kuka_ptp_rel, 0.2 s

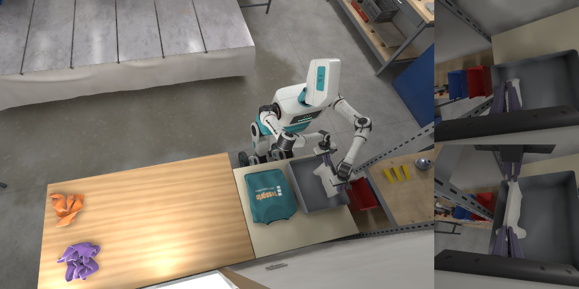R joints 118 9 -107 113 -103 59 122, 438 91 172, 48 30 -83, -7 -92 -37, 7. L joints 113 2 -118 61 -80 81 48, 619 80 173, 30 24 -92, -7 -96 -28, 8. Torso joints 317. Base. Camera 747 -851 1592, -41 17 -90, 29 96 5

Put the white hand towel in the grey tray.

R: PTP_REL {A1 -2.45, A2 -1.75, A3 -1.25, A4 -0.51, A5 -5.11, A6 -2.12, A7 3.89}
R: GRIP(5.7)
L: PTP_REL {A1 -0.94, A2 0.64, A3 -1.99, A4 1.73, A5 -1.84, A6 -0.80, A7 0.74}
L: GRIP(6.0)
SET_torso({t1 1.3})
